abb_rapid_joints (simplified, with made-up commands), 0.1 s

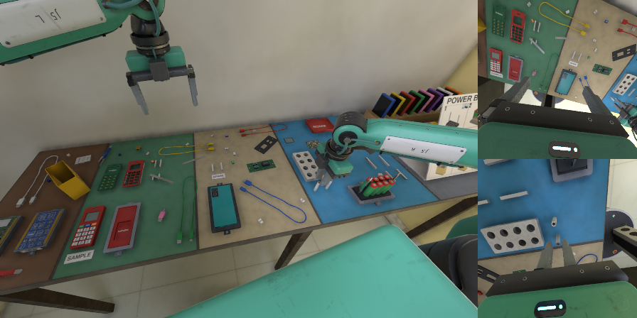R joints 98 88 -108 131 -96 82 -39, 388 -415 66, 0 1 -100, -99 14 0, 20. L joints 113 15 -92 84 -68 97 -110, 578 -4 320, 0 0 -100, 0 -100 0, 110. Torso joints 590. Base. Camera 130 -29 559, 65 -23 -73, -33 -94 0
T_ROB_R: MoveAbsJ [98.2,88.2,-107.9,130.7,-96.2,82.0,-38.8], v10, fine, tool0;
T_ROB_R: g_MoveTo 19.9;
T_ROB_L: MoveAbsJ [112.9,15.2,-91.5,84.2,-68.5,96.6,-110.1], v10, fine, tool0;
T_ROB_L: g_MoveTo 110.0;
Set_torso [590.2];
Set_base [0.0,0.0,0.0];

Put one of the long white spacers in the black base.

T_ROB_R: MoveAbsJ [96.4,88.0,-108.9,130.3,-98.1,79.9,-38.8], v100, fine, tool0;
